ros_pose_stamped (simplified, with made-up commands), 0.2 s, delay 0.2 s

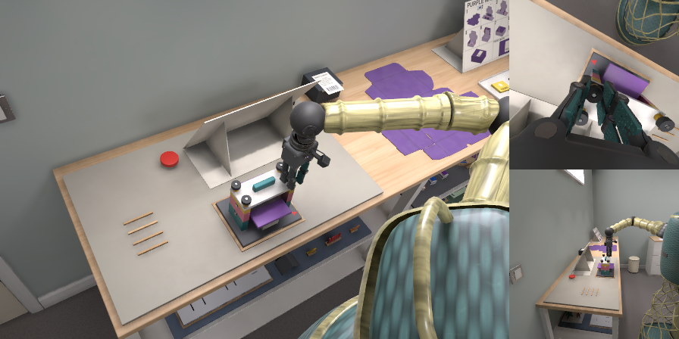R 547 -366 179, 0 0 -100, 0 100 0, 22. Base. Camera 130 248 1097, 43 -46 -78, -65 -76 10
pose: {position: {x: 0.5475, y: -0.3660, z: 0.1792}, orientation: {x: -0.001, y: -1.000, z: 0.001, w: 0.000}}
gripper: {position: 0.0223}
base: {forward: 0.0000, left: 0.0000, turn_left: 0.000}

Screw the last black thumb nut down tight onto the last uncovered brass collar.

pose: {position: {x: 0.5469, y: -0.3662, z: 0.1797}, orientation: {x: -0.395, y: -0.919, z: 0.002, w: -0.001}}
gripper: {position: 0.0138}
